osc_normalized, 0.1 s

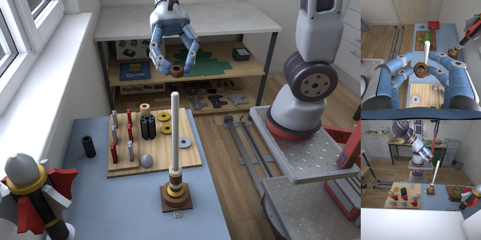R 709 80 406, -4 76 -64, 100 5 -1, 31, tips 18 -24 146, 18 23 146, -18 23 146, -18 -24 146. Base. Camera 790 617 686, -13 -77 -63, -99 16 1

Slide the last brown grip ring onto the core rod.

[0.023, 0.070, 0.032, 0.015, 0.000, -0.070, 0.50, 0.000, 0.000, 0.000, 0.000, 0.000, 0.000, 0.000, 0.000, 0.000, 0.000, 0.000, 0.000, 0.000, 0.000, 0.000]
